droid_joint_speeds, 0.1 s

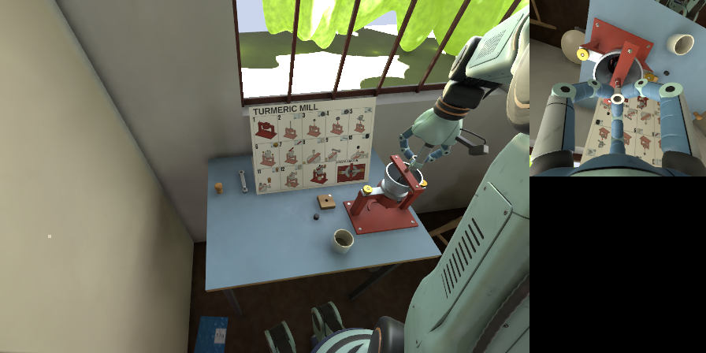R joints 48 9 102 8 62 -119, 296 -322 243, -1 0 -100, 39 92 -1, 13, tips 0 -15 132, 13 7 132, -12 6 132. Torso joints 192. Base. Camera 49 183 676, 60 -23 -77, -35 -94 0

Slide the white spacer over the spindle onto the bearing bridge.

[0.00, 0.02, 0.04, 0.00, -0.06, -0.01, 1.00, 0.000, 0.000, 0.000, 0.000, 0.000, 0.000, 0.000, 0.000, 0.000, 0.000, 0.000, 0.000, 0.00]
